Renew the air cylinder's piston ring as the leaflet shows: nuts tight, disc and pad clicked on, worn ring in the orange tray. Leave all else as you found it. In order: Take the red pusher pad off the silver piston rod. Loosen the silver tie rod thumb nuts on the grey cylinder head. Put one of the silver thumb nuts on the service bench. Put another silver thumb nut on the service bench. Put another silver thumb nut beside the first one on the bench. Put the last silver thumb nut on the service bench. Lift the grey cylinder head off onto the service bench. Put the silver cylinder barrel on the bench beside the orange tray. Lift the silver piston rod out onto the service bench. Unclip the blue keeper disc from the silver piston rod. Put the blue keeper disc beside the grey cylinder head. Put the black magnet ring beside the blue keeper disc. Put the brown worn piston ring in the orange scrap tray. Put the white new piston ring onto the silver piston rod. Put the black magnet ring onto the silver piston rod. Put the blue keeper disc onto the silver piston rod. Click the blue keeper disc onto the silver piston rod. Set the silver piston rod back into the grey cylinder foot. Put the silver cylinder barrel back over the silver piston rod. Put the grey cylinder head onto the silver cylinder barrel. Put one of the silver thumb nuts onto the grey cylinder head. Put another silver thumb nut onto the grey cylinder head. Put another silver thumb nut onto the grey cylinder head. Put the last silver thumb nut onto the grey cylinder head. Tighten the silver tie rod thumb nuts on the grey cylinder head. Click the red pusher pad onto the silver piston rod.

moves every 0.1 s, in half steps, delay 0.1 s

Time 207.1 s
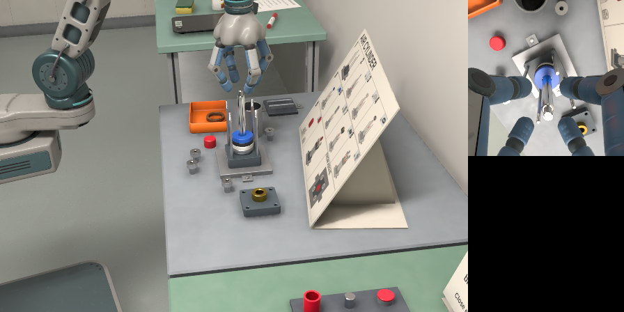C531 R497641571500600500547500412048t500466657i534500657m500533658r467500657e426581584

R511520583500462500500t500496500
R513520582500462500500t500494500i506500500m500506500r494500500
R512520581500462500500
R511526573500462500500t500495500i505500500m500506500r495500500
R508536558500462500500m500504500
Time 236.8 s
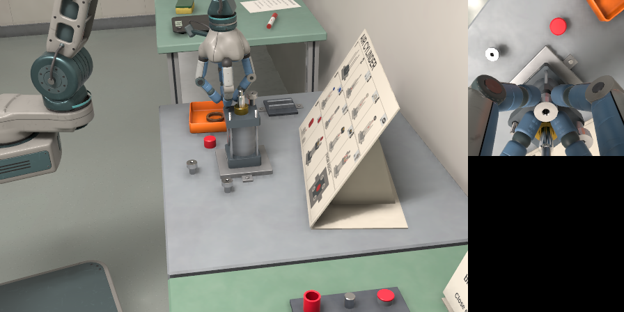C531 R488651572500600500599500513023t500479656i521500657m500521656r479500656e417576583

Rt500498500i503500500m500502500r497500500
R500486500t500497501m500502501r497500501
R500462500i502500501m500502501
R495448494499496498500t500498501m500502501
R490446485500490500500t500498501i501500501
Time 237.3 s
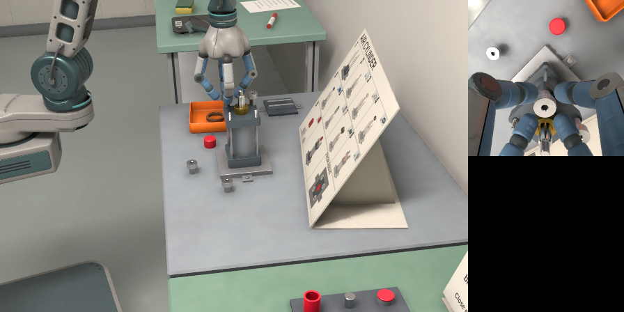C531 R488648572500600500599500513031t500475657i526500657m500525657r474500657e417576583

R477460467500482500500
R458480440500476500500m500501500r499500500
R447500423500474500500
R455518420500474500500
R481544429501474502500
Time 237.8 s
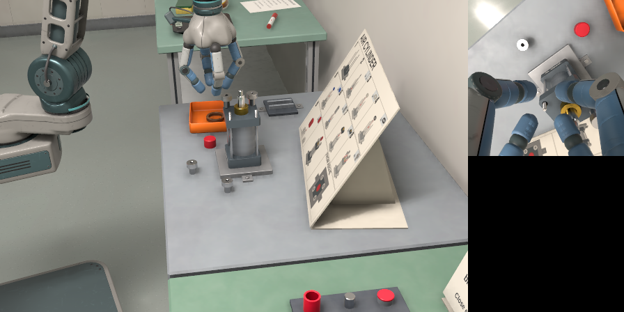C531 R480640561501600500596499529034t500473657i527500658m500527657r473500657e410574579

R509570440501474502500
R528588448498474501500
R536594451497472499500
R535594454499472498500
R533594453499474498500
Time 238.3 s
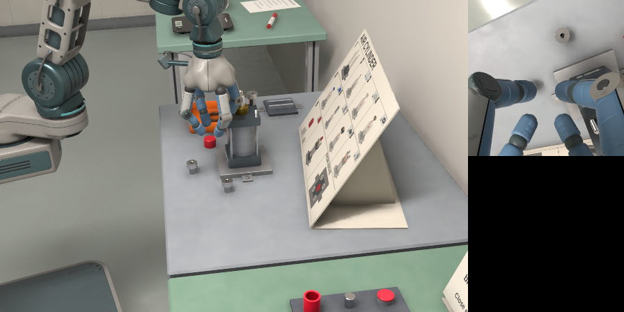C531 R482658545500600500585500552035t500473657i527500658m500527657r473500657e416577569

R526584461499478498500
R516566479499482498500
R507542492499488498500
R503518501
hold
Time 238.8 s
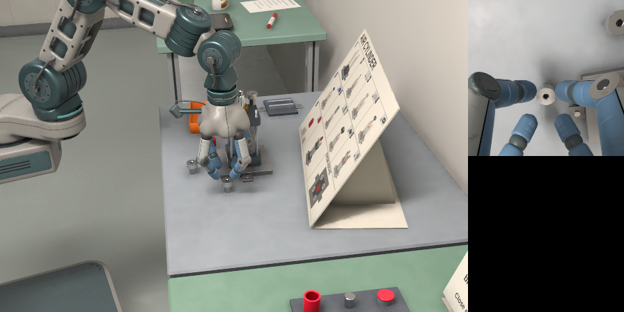C531 R487677537500600501574500567035t500473657i527500658m500527657r473500657e426583561

R500498500
hold
R499502498
R500510500
R502518499
